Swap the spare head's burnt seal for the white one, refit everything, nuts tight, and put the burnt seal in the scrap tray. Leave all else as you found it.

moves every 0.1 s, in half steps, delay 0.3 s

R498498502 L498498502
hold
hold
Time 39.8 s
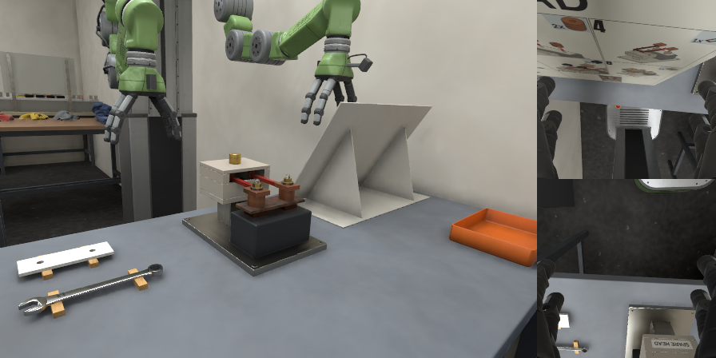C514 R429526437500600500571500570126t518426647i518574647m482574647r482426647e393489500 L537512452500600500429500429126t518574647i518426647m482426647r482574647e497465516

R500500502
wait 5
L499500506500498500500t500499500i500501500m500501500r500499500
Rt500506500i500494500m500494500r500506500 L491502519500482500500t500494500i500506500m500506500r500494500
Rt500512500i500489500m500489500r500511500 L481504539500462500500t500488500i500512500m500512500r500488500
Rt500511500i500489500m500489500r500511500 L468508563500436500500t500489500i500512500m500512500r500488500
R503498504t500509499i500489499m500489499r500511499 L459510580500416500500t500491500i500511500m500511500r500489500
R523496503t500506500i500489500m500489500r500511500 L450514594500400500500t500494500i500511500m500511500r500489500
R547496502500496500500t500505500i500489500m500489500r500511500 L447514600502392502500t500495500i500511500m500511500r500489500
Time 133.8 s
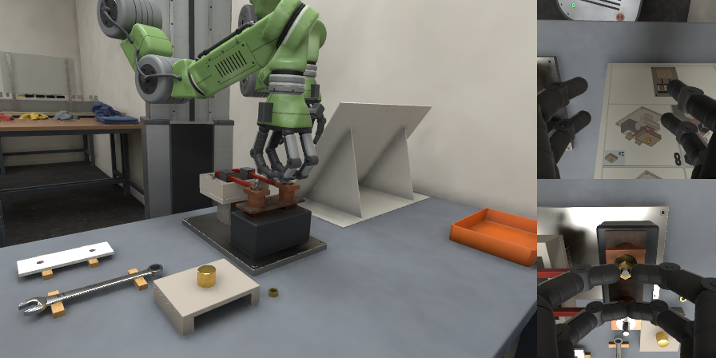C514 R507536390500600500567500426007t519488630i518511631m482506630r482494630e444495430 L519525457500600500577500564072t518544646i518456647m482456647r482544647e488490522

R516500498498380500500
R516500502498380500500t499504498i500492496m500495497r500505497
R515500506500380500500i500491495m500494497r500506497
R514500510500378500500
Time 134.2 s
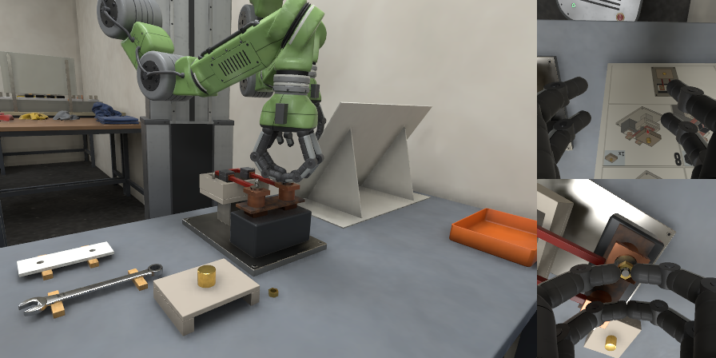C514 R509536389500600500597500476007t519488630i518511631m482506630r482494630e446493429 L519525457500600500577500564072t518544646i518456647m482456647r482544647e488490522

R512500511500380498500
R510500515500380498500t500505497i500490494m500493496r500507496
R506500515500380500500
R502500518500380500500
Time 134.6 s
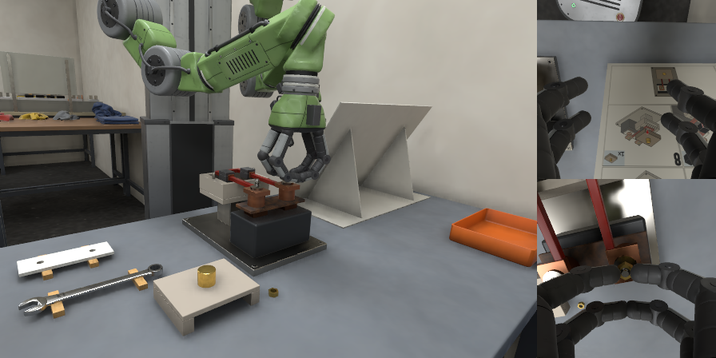C514 R512536390499600500582501558007t518488630i518511631m482506630r482494629e448491429 L519525457500600500577500564072t518544646i518456647m482456647r482544647e488490522

R500500518500380500500
R497500519500380498500
R492500517500380498500
R488500516500380500500
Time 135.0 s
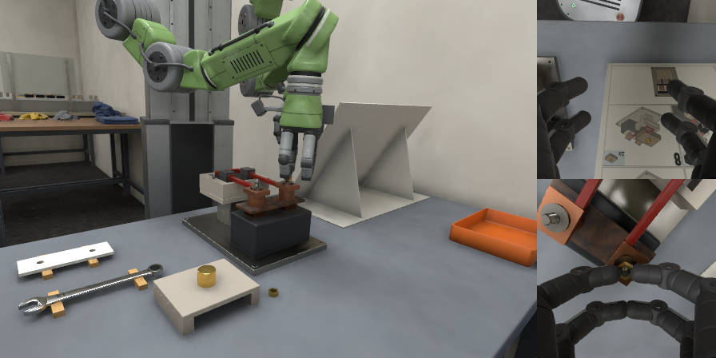C514 R514536393499600500510500600007t518488630i518511631m482506630r482494630e449489430 L519525457500600500577500564072t518544646i518456647m482456647r482544647e488490522

R486500514500380500500
R483500510500380500500
R483500508500380500500
R482500504500380500500
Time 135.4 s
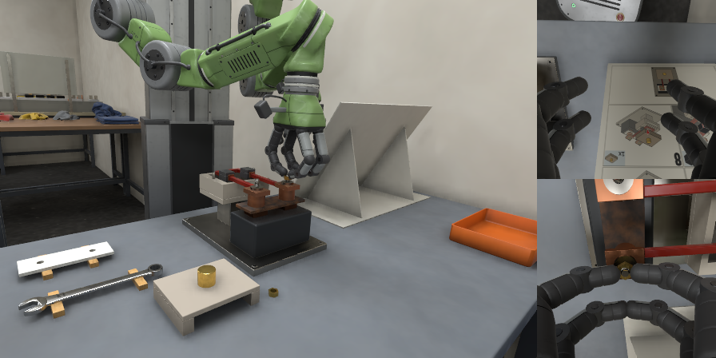C514 R513536397500600500431500572007t518488630i518511631m482506630r482494630e446488432 L519525457500600500577500564072t518544646i518456647m482456647r482544647e488490522

R482500500500380500500
R481500497500380500500
R483500492500378502500
R484500490500380502500
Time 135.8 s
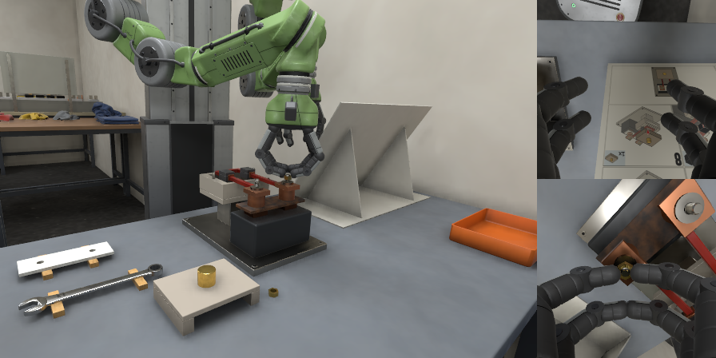C514 R510536398500600499400500495007t518488630i518511631m482506630r482494630e443486434 L519525457500600500577500564072t518544646i518456647m482456647r482544647e488490522

R488500489500388500500t501505498i499490495
R493500493500428500500
R496500499500470500500i499490495
Ri499490494
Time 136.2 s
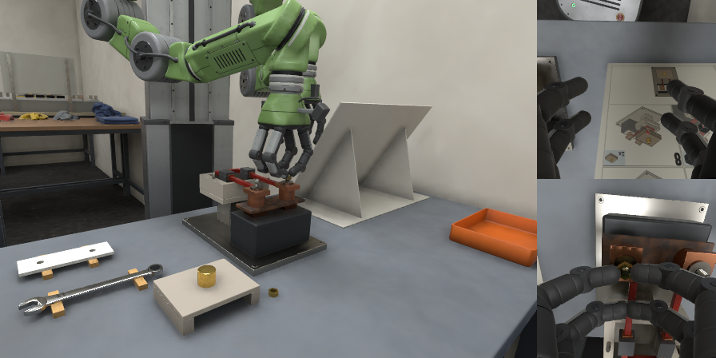C514 R506536396500600500438500421007t518488630i518511631m482506630r482494630e440484434 L519525457500600500577500564072t518544646i518456647m482456647r482544647e488490522

Ri499490494
R498500502i499490494
R498490502i499489494
R498478502i499489494
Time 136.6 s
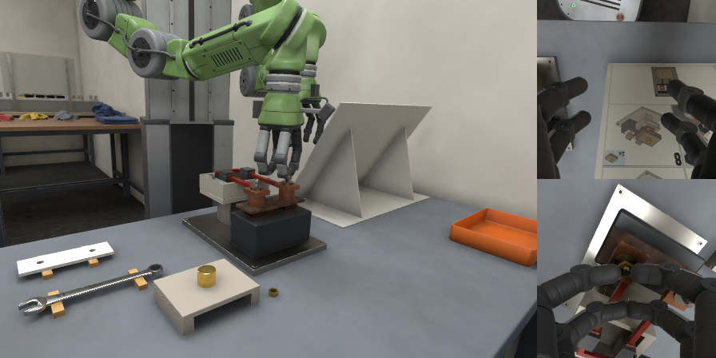C514 R506536395500600500467500406007t519488630i518511631m482506630r482494630e440482434 L519525457500600500577500564072t518544646i518456647m482456647r482544647e488490522

R498472500500502500500i499489494
R494470499500508500500i499490494
R483476492500530500500i499491494
R471480482500554500500t499506496i499491495
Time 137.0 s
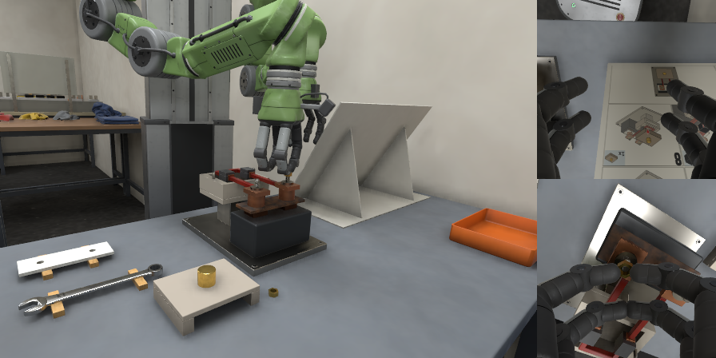C514 R506533395500600500467500406007t519488631i518511631m482506630r482494630e440482434 L519525457500600500577500564072t518544646i518456647m482456647r482544647e488490522

R456484474500582500500
R445486467500602500500
R438492464500612500500
R438500462500614502500i499491495
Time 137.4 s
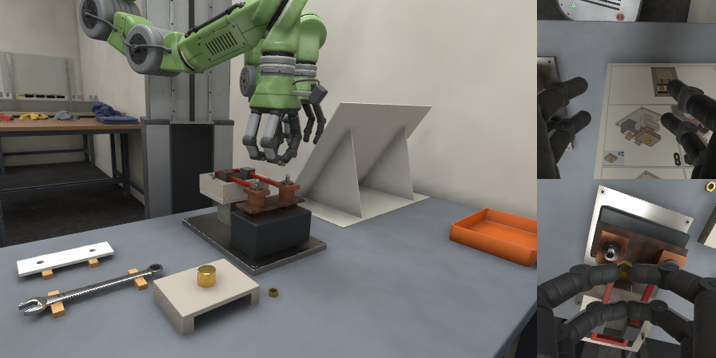C514 R502529392500600500443500418007t519487631i518510630m482506630r482494630e438481434 L519525457500600500577500564072t518544646i518456647m482456647r482544647e488490522

R438504462500614502500i499491495
R440510464500612502500i499491495
R447536469500600500500i498491495
R456566474500584500500i498491495
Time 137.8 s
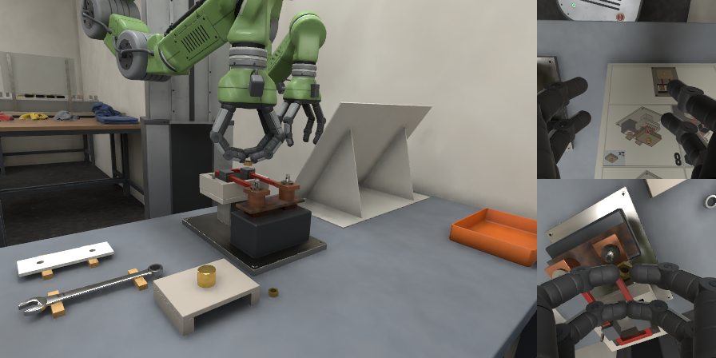C514 R489528385500600500401500484007t518487631i518510631m482506630r482494630e433484433 L519525457500600500577500564072t518544646i518456647m482456647r482544647e488490522

R467588482500562500500i498491495
R476596485498546502500i498491495
R480598489498538500500i498491495
R483596490498536500500i498491495
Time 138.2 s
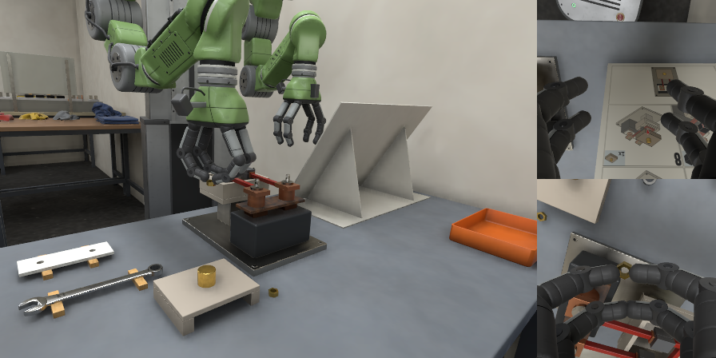C514 R479537378500600500413500549007t518487631i518510631m482506630r482494630e429490433 L519525457500600500577500564072t518544646i518456647m482456647r482544647e488490522

R483582492498530498500i498491495
R487560494498522498500i498491495
R494532497498512498500i498491495
Ri498491495
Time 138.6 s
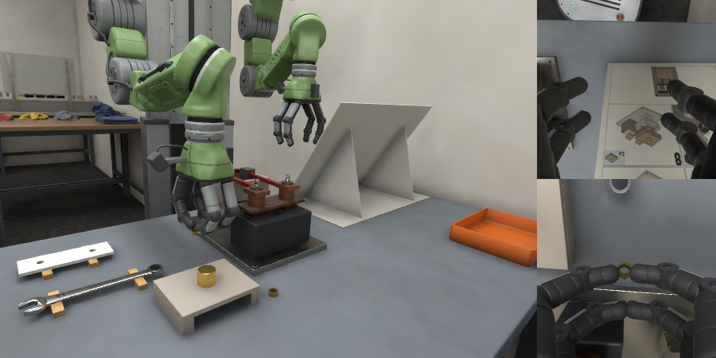C514 R475557375499600500430499571007t518487631i518510631m482506630r482494629e426497434 L519525457500600500577500564072t518544646i518456647m482456647r482544647e488490522

Ri498491495
Ri498492496
Ri498492496
Rt501507495i498492496
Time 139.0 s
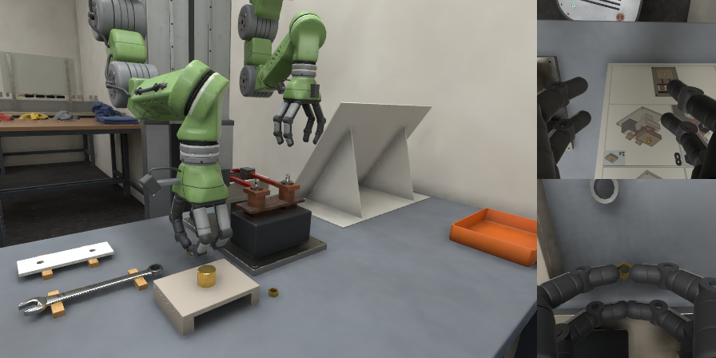C514 R474563375500600500436500577007t518487631i518510631m482506630r482494630e426499435 L519525457500600500577500564072t518544646i518456647m482456647r482544647e488490522

R498504502i497491495
R498514502i497491495
R498518500t500506496i497491495
R500516500500500500500i497491495
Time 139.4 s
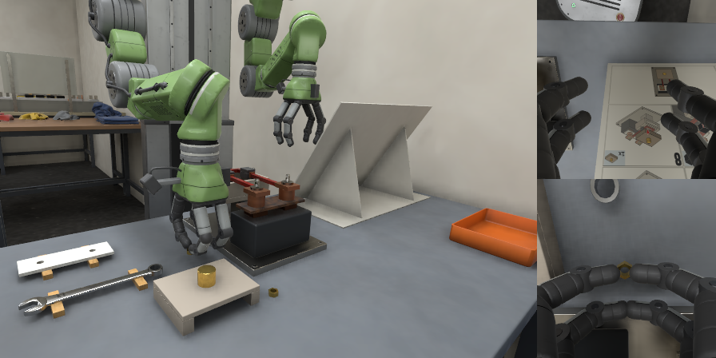C514 R474563375500600499435500576007t518488631i518511631m482506630r482494630e426499435 L519525457500600500577500564072t518544646i518456647m482456647r482544647e488490522

R498512500i497491495
R498506502i497491495
Ri497491495
Ri497491495
